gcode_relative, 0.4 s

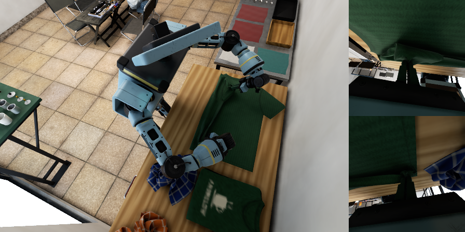R 386 -199 846, -61 -1 -79, 2 -100 0, 3. L 468 279 878, -66 14 -74, -22 -98 1, 4. Base. Camera 439 -593 1852, -24 45 -86, 92 38 -5

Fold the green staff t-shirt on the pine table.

T1 G91 G1 X8.5 Y-0.2 Z-13.8 A0.2 B2.3 C0.0 S1.4
T2 G91 G1 X16.7 Y0.7 Z-31.2 A0.8 B2.2 C-1.3 S1.3
